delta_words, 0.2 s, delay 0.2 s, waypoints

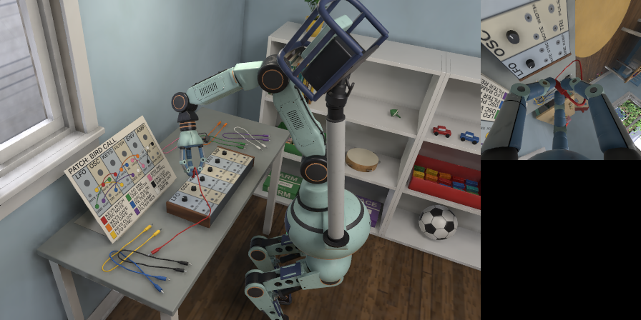R -109 864 1123, 18 81 -56, 29 -59 -76, 12, tips 0 -18 147, 10 3 146, -12 4 147. Base. Camera 1787, 4 58 81, 100 -7 0

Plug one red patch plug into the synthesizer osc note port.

R right 21 down 66 away 28 tipnear 8 cw 9 tipright 4 close 12t500502499i486497493m513498494 B500500500
